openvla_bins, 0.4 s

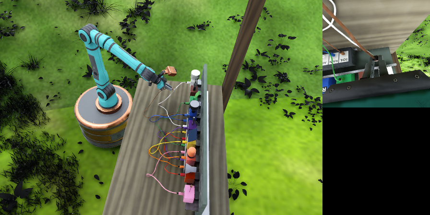R 69 -147 1726, 73 40 55, -5 -77 63, 13. Base. Camera 2198, 2 -64 -77

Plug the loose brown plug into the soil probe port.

171 144 88 127 156 136 0 128 128 128
